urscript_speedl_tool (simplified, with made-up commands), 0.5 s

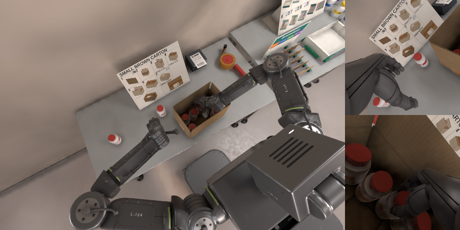R 99 961 375, 4 100 -5, -69 7 72, 32, tips 13 15 105, 18 56 105, 3 62 105, -10 59 102, -23 55 92. L -123 782 194, 3 100 -7, 40 -7 -91, 63, tips 12 -2 105, 17 -77 105, 4 -77 105, -11 -77 102, -24 -78 91. Base. Camera 1061, -7 95 32, 100 8 0

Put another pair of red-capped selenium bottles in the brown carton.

right: speedl(in_tool([0.000, 0.000, 0.000, 0.00, 0.00, 0.00]), a=5)
right: rq_move(109)
right: set_thumb([0.000, -0.018, -0.003])
right: set_index([0.002, 0.027, 0.000])
right: set_middle([0.000, 0.022, 0.001])
right: set_ring([0.000, 0.024, 0.000])
right: set_little([0.000, 0.030, 0.000])
left: speedl(in_tool([0.000, 0.000, 0.000, 0.00, 0.00, 0.00]), a=5)
left: rq_move(56)
left: set_thumb([0.000, 0.000, 0.000])
left: set_index([0.000, 0.000, 0.000])
left: set_middle([0.000, 0.000, 0.000])
left: set_ring([0.000, 0.000, 0.000])
left: set_little([0.000, 0.000, 0.000])
set_base([0.000, 0.000, 0.000])
